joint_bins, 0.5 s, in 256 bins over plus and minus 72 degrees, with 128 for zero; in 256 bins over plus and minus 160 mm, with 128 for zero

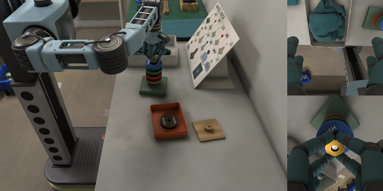R joints 94 17 -84 87 -87 97 30, 472 -16 176, 0 0 -100, -76 -65 0, 1, tips 19 -8 130, 19 9 130, -19 8 130, -19 -9 130. L joints 147 33 -127 76 -47 102 -58, 479 233 397, 0 0 -100, 0 -100 0, 112, tips 19 66 131, 19 -66 131, -19 -66 131, -19 66 131. Torso joints 652. Base. Camera 456 -877 716, -3 75 -66, 100 1 -3

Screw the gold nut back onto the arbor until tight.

129 128 127 128 129 127 234 0 128 127 129 128 132 130 128 132 130 128 125 129 128 128 128 128 128 128 128 255 128 128 128 128 128 128 128 128 128 128 128 128 128 128 128 128
